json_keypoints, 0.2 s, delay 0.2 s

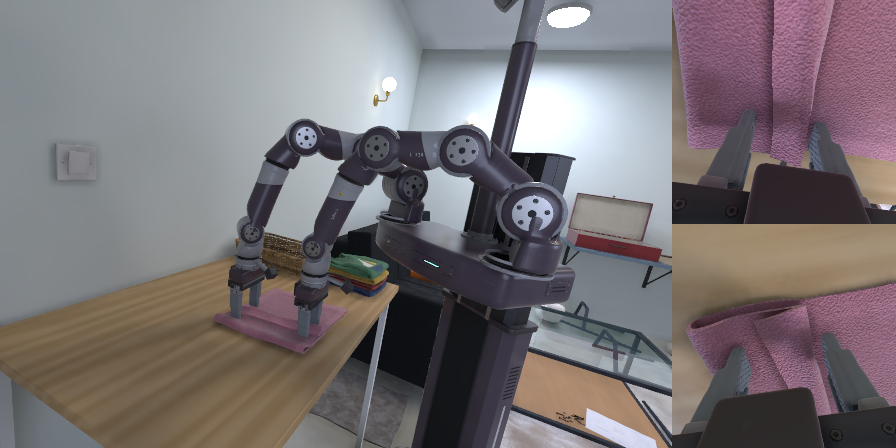R 461 -268 30, -4 -3 -100, -75 -66 5, 66. L 320 -140 31, -5 -4 -100, -75 -66 6, 50. Base. Camera 637 567 463, -44 -88 -19, -90 42 14
{"right": {"points": [465.7, -264.0, 149.7, 493.6, -239.4, 27.7, 429.1, -296.7, 32.0]}, "left": {"points": [325.7, -136.0, 150.6, 294.1, -163.4, 32.9, 346.6, -117.4, 28.8]}, "base": [0.0, 0.0, 0.000]}

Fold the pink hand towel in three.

{"right": {"points": [448.5, -278.8, 140.9, 476.7, -253.9, 19.0, 412.2, -311.2, 23.0]}, "left": {"points": [311.4, -146.3, 141.8, 280.3, -173.9, 24.0, 332.7, -127.9, 20.1]}, "base": [0.1, 0.1, 0.000]}
